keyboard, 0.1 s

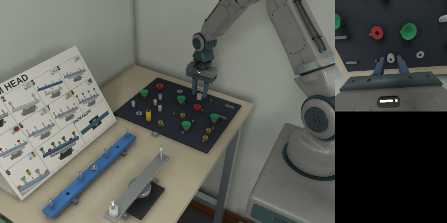R 143 710 1065, 1 100 0, -86 0 51, 34. Base. Camera 738, 1 60 80, 100 -2 0

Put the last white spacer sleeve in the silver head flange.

> f1
